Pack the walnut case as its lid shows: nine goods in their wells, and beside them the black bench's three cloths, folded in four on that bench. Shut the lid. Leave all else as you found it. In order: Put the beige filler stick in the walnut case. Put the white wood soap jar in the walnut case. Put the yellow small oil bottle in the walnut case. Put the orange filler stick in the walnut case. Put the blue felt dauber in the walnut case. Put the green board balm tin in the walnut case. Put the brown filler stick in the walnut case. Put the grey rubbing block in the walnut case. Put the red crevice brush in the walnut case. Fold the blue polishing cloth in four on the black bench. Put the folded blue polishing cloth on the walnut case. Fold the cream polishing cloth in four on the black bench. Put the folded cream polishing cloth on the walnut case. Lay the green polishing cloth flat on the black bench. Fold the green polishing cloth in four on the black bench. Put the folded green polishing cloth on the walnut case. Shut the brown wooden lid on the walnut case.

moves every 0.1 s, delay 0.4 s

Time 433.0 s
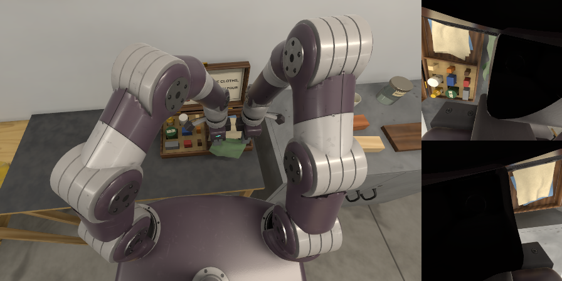C560 R531664342497600495490505599004e538546310 L504663339503600496511495401004e478553304 E500560

hold
hold
hold
L501499499
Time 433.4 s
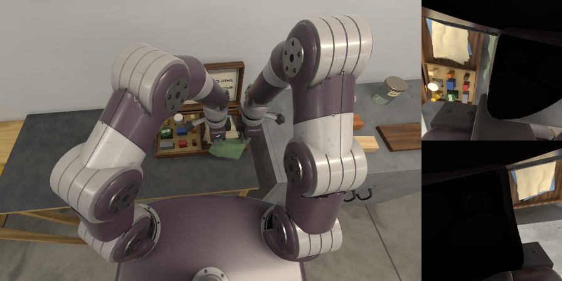C560 R531664342497600495490505599004e538546310 L504663339504600496511495401004e478553304 E500560

hold
R499499499
hold
L499500499
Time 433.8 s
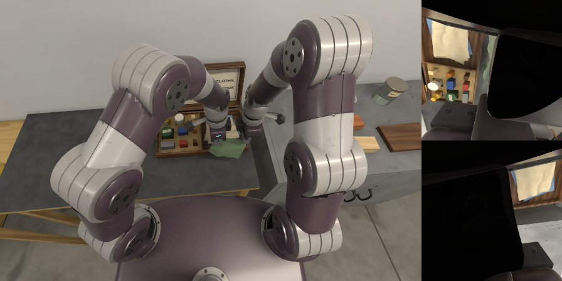C560 R532664342497600495490505599004e539546310 L505663339504600496511495401004e479553304 E500560

hold
hold
hold
R501508499 L500508498
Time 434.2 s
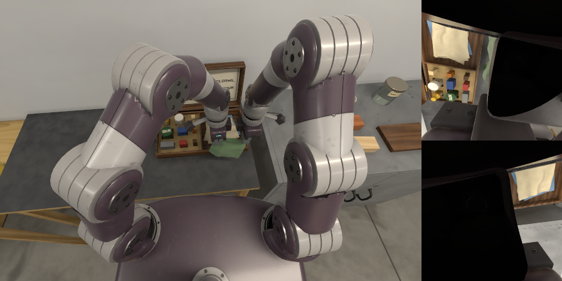C560 R532664342498600495490505599004e539546310 L505663339504600496511495401004e479553304 E500560

R502516499 L500516498
R502520499499500500500 L501521498499500500500
R502521499 L501521498
R502521500 L500521499
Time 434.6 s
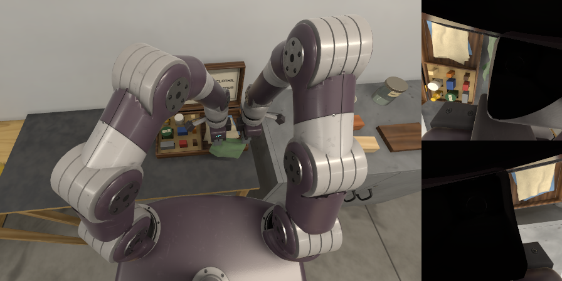C560 R532666342498600495490505599004e539547311 L505665339504600496511495401004e480554304 E500560

R502520501500501500500 L500521501
R501516507 L499517506499500500500
R500513512 L498513512
R499510517 L497509516
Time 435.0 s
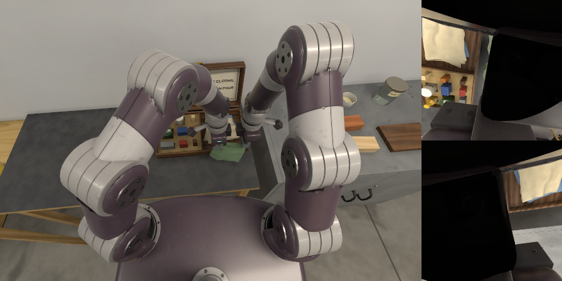C560 R533674341497600494490506599004e539551316 L506673339504600494511494401004e482558307 E500560

R499507518 L496507518
R498505519 L496506518501500500500
R498505519 L497505517
R499505518 L496505517
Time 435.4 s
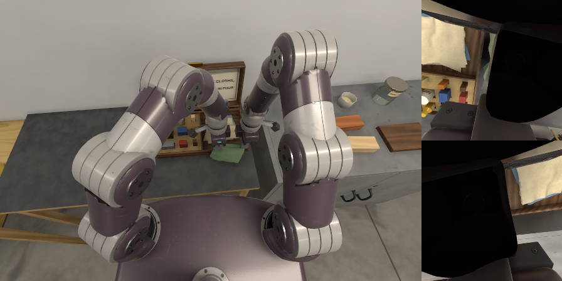C560 R533681346497600493491507599004e538559323 L506680344504600493511493401004e483566313 E500560

R499506518502500500500 L496506518502500500500
R498506519 L497507519
R498506519502500499500 L496507518502500501500
R498506519503500499500 L496507518503500501500
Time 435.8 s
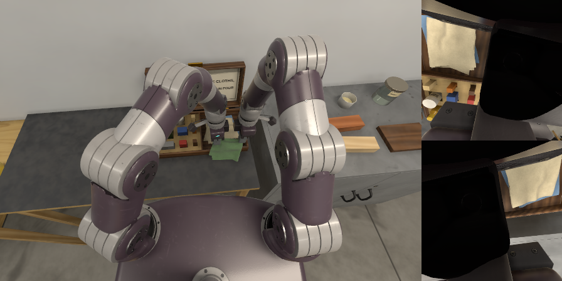C560 R532684354497600493490506599004e538562326 L505683351504600494511493401004e483569317 E500560

R498507518504500500500 L496507518503500501500
R499508518504500500500 L497508518503500501500
R499508518503500500500 L497508517503500500500
R499508518 L496508517503500500500
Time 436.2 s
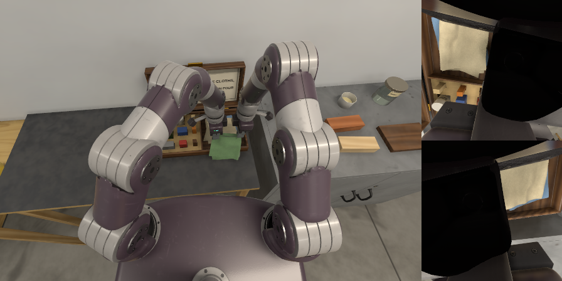C560 R531687362497600495490504599004e538567329 L504686359504600496511496401004e482574321 E500560

R498508518 L496509517
R499508517 L496509516
R499508517 L497509516
R499508516 L497508516
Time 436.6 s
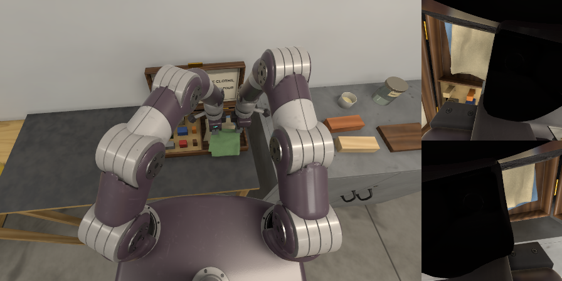C560 R530691370496600499490500600004e537573332 L503690367504600500511499401004e482579325 E500560

R499508516 L496508516
R499507516 L496508515
R499506515 L497507514
R499505514 L497506513
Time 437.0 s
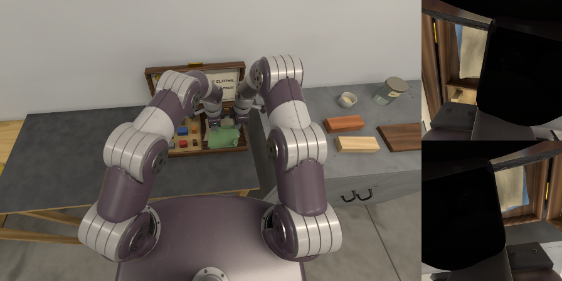C560 R529695378496600499490500600004e537581336 L502694376504600501511500401004e481588329 E500560

R499505513502500500500 L496505513501500501500
R499504512503500500500 L496504511502500501500
R499503511503500500500 L497503510503500500500
R500502510503500500500 L497503510503500500500
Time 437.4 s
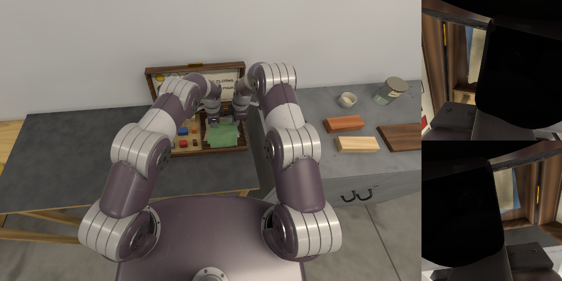C560 R529698384496600499490500600004e537587338 L502697381504600501511500401004e481593331 E500560

R500502510504500500500 L497502510503500501500
R500502511504500499500 L497502510503500501500
R500502509503500499500 L497502509503500501500
R500501505 L498501505
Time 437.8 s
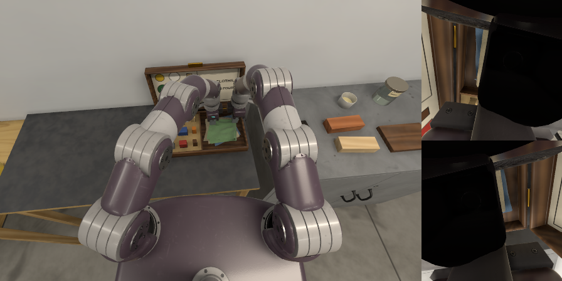C560 R528700389496600502490497599004e537592339 L501699387503600503511503401004e480598333 E500560

L498500501
hold
hold
R500499503503500500514 L498499503504500501514
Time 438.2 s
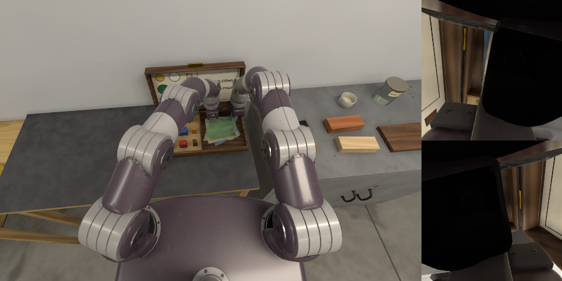C560 R527702394496600507490493599004e537594340 L501701391503600507511506401004e480602334 E500560

R500498508506500500512 L498499507507500501512
R500497509509500501500 L498498508509500501500
R499495507510500501500 L499495507509500501503
R499489502506500500503 L499488503506500501500
R499483497502500500506 L500483498502500500503
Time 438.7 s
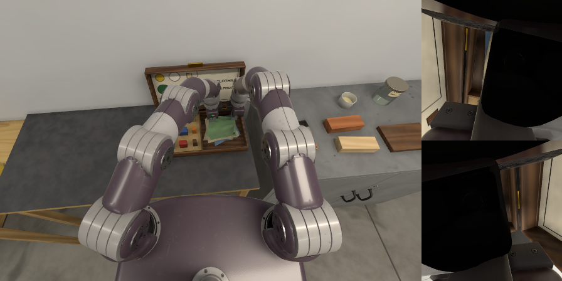C560 R527702395496600508490491599004e537595340 L501701392502600509511509401007e480602334 E500560

R500479494499500500500 L500479494499500500500
R500477491497500500503 L499478490497500500503
R501476490 L498477488497500500500
R501476490498501500505 L495478486497500500500
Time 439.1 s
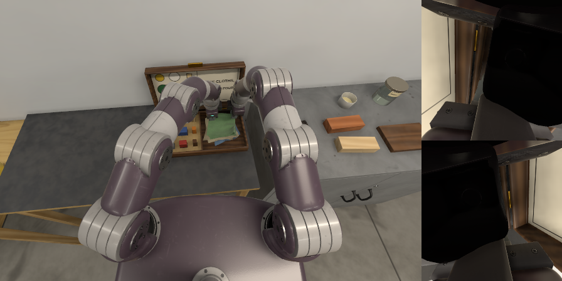C560 R527699397495598520490480597022e537589338 L500698395501598520511520403021e480596332 E500560

R501474489499503500500 L491477482497500500500
R501472489501505500505 L487476478496500501500
R502471488502505500500 L484476475496500501500
R502471487502505500505 L483476474497500501504
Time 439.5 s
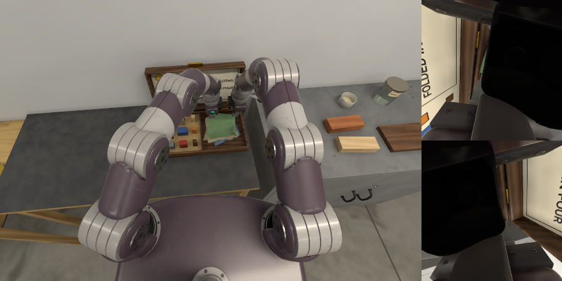C560 R528691395495598518490482598025e537582336 L500690392501598518511517402024e480589331 E500560

R502471488502506500500 L483476474497500501500
R502471490502506500505 L482477474496500501500
R502471492502505500500 L480479474496500501500
R502471495502506500503 L478480475496500501500
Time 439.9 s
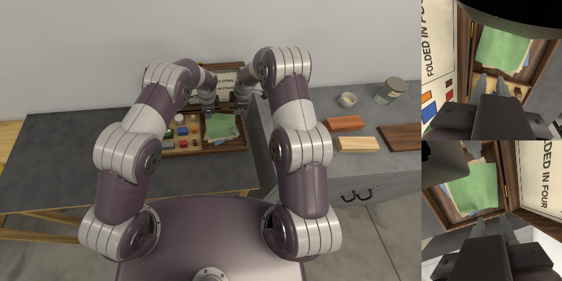C560 R528679391495598519496481598035e538571331 L495680383501599513511513401024e477577326 E500560

R501474498502509502500 L479484479
R500479500502513505504 L482489483498500501505
R501483502502515506500 L483492486498500501500
R501484503501515506503 L482493488
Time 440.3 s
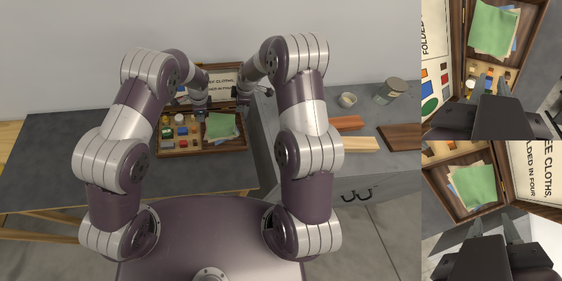C560 R529667387497597523505477597045e538560324 L487670373500600510511510401028e472564319 E500560

R500484504501515506500 L482494488
R500484505502516506504 L481495487499500500500
R500483505502515506500 L481495487498500500500
R500483506502515507504 L480495488498499500503
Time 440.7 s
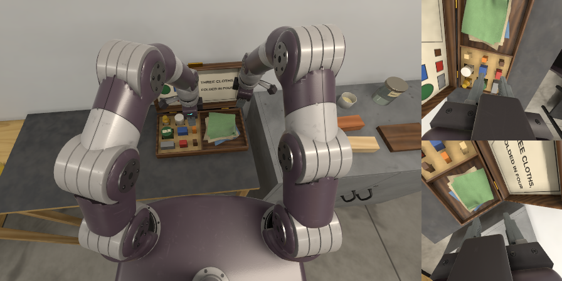C560 R530657387496596527523475594052e540554320 L480665365499600507511507401033e467558314 E500560

R500484507502516507500 L480496488
R500484508502516506503 L480496488499500501497
R500483508502515506500 L481496488
R500483507502515506504 L481496488
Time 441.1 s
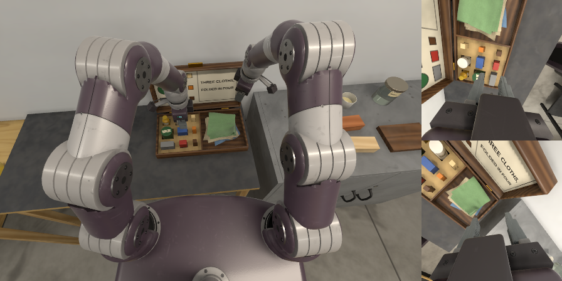C560 R530650390494595530546476585059e541551317 L472663360500600505510505401033e463554311 E500560

R501483506502515506500 L481496488499500500500
R501483507502516506503 L480495488
R501483508502516507500 L480495488499500500500
R501484507502515507504 L481496488499500501504
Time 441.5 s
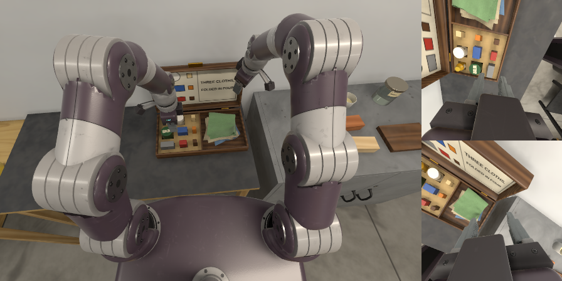C560 R530644394492594535567479571066e541550316 L463661356499600504511504401033e458551308 E500560

R501484507502515506500 L481496488499500501500
R501484507502515506503 L481495488499500500500
R501483507502515506500 L481495488498500500500
R501484507502515506503 L481496488
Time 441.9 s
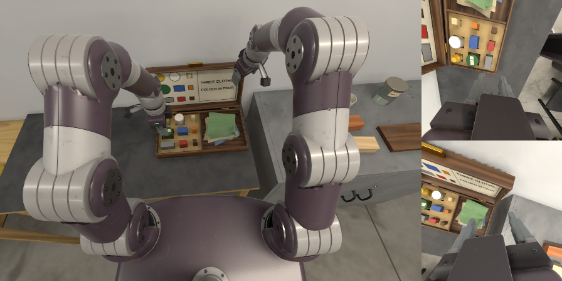C560 R530637397492592539584485552073e542548314 L455660351500600503511503401033e454548304 E500560

R501485506502514505500 L483497489
R501487505502512505500 L485497490499500501503
R501489504501509504500 L488497492
R501493502501506502500 L493497495500500500495
